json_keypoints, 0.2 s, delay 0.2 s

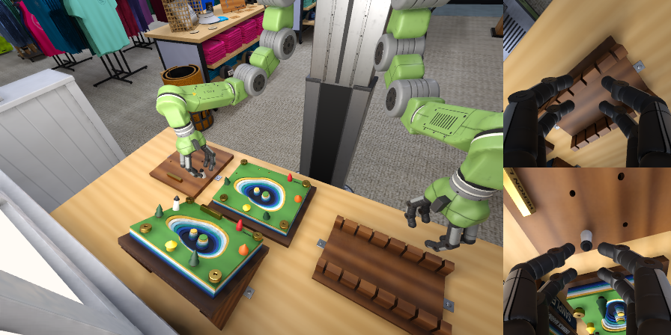R 534 -258 69, 4 17 -98, -97 25 0, 27, tips 19 -22 146, 18 21 146, -18 21 147, -18 -22 147. L 475 390 131, 0 -1 -100, 67 74 0, 34, tips 18 25 147, 18 -25 147, -18 -24 146, -18 24 146. Base. Camera 873 235 622, -55 -44 -71, -54 83 -10
{"right": {"points": [528.8, -278.4, 187.2, 556.3, -263.9, 68.9, 511.0, -252.1, 69.1], "thumb": [18.6, -21.7, 146.3], "index": [18.4, 21.0, 146.2], "middle": [-18.4, 21.2, 146.8], "ring": [-18.4, -21.7, 146.7]}, "left": {"points": [474.9, 390.2, 250.9, 492.8, 409.4, 130.8, 456.9, 369.7, 131.1], "thumb": [18.1, 24.6, 146.6], "index": [18.4, -24.9, 146.6], "middle": [-18.4, -24.2, 146.2], "ring": [-18.4, 24.2, 146.5]}, "base": [0.0, 0.0, 0.000]}

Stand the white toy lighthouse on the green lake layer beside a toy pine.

{"right": {"points": [528.7, -276.8, 183.9, 556.2, -262.6, 65.7, 511.2, -250.9, 65.7], "thumb": [18.6, -21.8, 146.2], "index": [18.4, 21.5, 146.3], "middle": [-18.4, 20.7, 146.8], "ring": [-18.4, -21.8, 146.7]}, "left": {"points": [474.7, 390.7, 250.8, 492.5, 409.6, 130.7, 456.8, 370.2, 131.0], "thumb": [18.5, 24.9, 146.5], "index": [18.4, -24.6, 146.5], "middle": [-18.4, -23.8, 146.2], "ring": [-18.4, 24.3, 146.4]}, "base": [0.1, 0.0, 0.000]}
